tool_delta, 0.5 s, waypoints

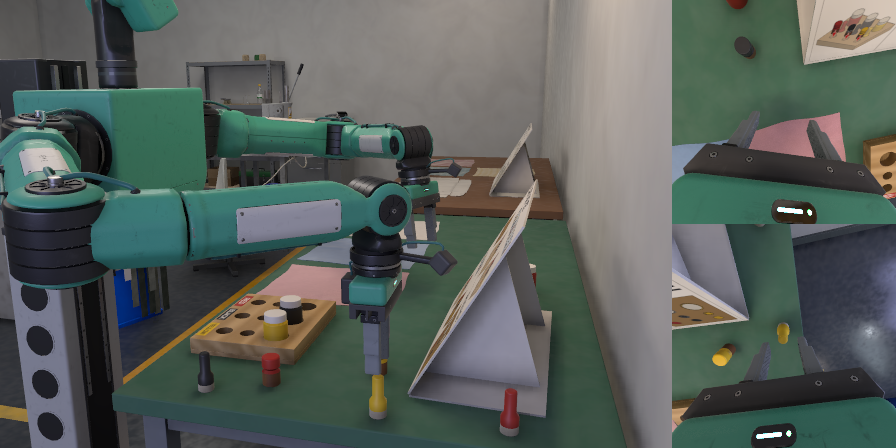R 50 362 789, 1 100 0, -28 0 -96, 40. L 181 334 1324, 11 99 -10, -63 -1 -77, 71. Base. Camera 1250, 0 22 98, 100 2 0

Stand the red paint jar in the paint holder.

R500500500 L661397535496512526497
